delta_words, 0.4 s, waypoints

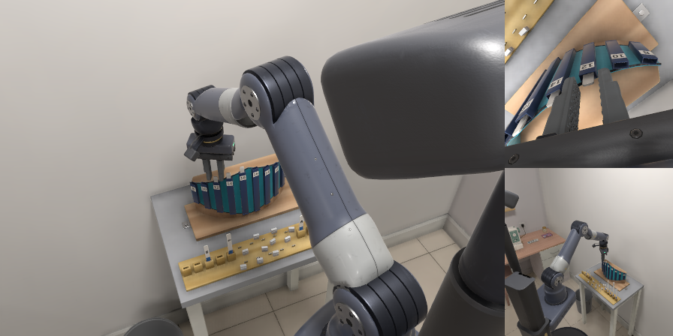R -131 792 821, 0 100 -3, -99 1 14, 21. Base. Camera 976, -3 68 73, 100 4 0

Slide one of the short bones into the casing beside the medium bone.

R right 3 up 28 near 14 ccw 3
